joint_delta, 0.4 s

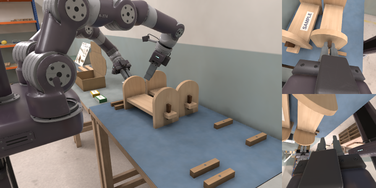R joints -12 26 57 27 -152 -84 -126, 487 4 239, -29 41 -86, -76 -65 -6, 27. L joints 29 58 21 50 -135 -80 39, 539 282 152, 7 -75 -66, -100 -2 -8, 11. Torso joints 760. Base. Camera -19 -761 476, 49 81 -33, 85 -53 -5

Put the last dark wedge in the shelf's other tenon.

R501501499499500499499500 L500488514513509516477489 B500500500
